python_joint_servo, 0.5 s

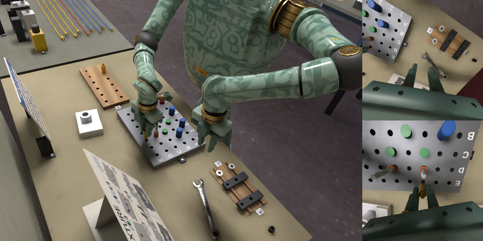R joints 44 -1 -58 74 75 -121 93, 430 17 937, 1 -1 -100, -8 100 -1, 19. L joints 107 51 -127 116 -113 75 -133, 386 254 1049, -1 1 -100, -8 100 1, 28. Torso joints 472. Base. Camera 871 563 1681, -54 -47 -69, -72 68 10
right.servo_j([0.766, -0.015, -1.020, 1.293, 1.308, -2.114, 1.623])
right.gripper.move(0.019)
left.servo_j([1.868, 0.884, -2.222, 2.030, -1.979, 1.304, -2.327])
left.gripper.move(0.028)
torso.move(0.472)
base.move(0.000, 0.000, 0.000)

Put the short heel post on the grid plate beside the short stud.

right.servo_j([0.758, -0.011, -1.020, 1.299, 1.300, -2.106, 1.620])
right.gripper.move(0.009)
